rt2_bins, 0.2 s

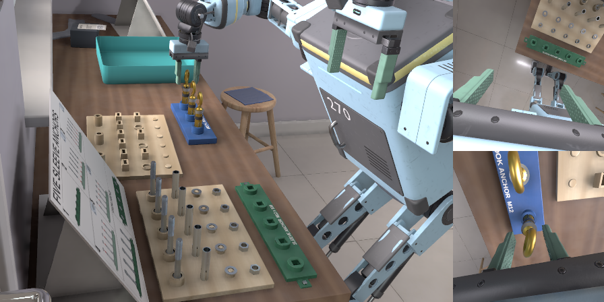R 351 -509 118, 1 0 -100, 100 -6 1, 45. L 368 278 419, 0 0 -100, 0 -100 0, 110. Base. Camera 907 907 689, -40 -79 -47, -91 41 9

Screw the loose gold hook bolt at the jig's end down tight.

0 128 128 128 127 128 215 129 128 128 128 128 128 128 0 128 128 128
